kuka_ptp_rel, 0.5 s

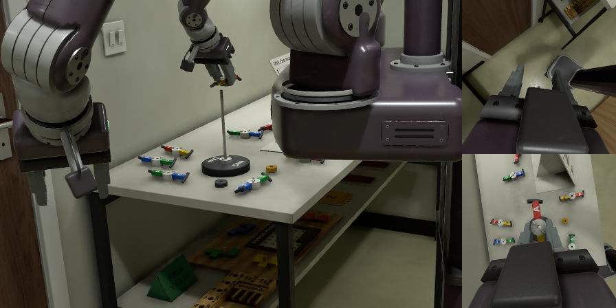R joints 37 59 -6 92 117 -38 -60, 399 -602 1051, -15 -57 -81, -97 26 0, 30. L joints 49 -1 67 78 -139 -60 39, 348 329 1098, 27 -54 -80, -89 -45 0, 60. Torso joints 860. Base. Camera -21 986 1350, 24 -93 -29, -97 -24 -6

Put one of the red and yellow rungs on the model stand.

R: PTP_REL {A1 0.30, A2 2.41, A3 -1.01, A4 -3.73, A5 4.57, A6 0.07, A7 -4.79}
R: GRIP(19.5)
